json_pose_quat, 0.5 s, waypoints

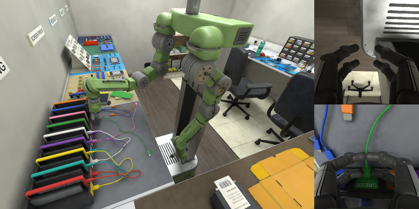R 568 -52 844, 11 -6 -99, 1 100 -5, 0, tips 19 -7 130, 18 5 130, -18 14 130, -18 -14 129. L 18 198 462, -27 0 -96, 0 -100 0, 30, tips 18 23 147, 18 -23 147, -18 -23 147, -18 23 147. Base. Camera 457 675 1495, -29 -72 -63, -94 35 4
{"right": {"position": [0.568, -0.052, 0.844], "rotation": [0.053, 0.005, 0.998, -0.028], "gripper": 0.000, "thumb": [0.019, -0.007, 0.130], "index": [0.018, 0.005, 0.130], "middle": [-0.018, 0.014, 0.130], "ring": [-0.018, -0.014, 0.129]}, "left": {"position": [0.018, 0.198, 0.462], "rotation": [0.000, 0.991, 0.001, -0.134], "gripper": 0.030, "thumb": [0.018, 0.023, 0.147], "index": [0.018, -0.023, 0.147], "middle": [-0.018, -0.023, 0.147], "ring": [-0.018, 0.023, 0.147]}, "base": [0.000, 0.000, 0.000]}

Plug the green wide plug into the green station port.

{"right": {"position": [0.568, -0.052, 0.842], "rotation": [0.052, 0.006, 0.998, -0.027], "gripper": 0.027, "thumb": [0.019, -0.021, 0.130], "index": [0.018, 0.023, 0.130], "middle": [-0.018, 0.021, 0.130], "ring": [-0.018, -0.021, 0.130]}, "left": {"thumb": [0.018, 0.023, 0.146]}}
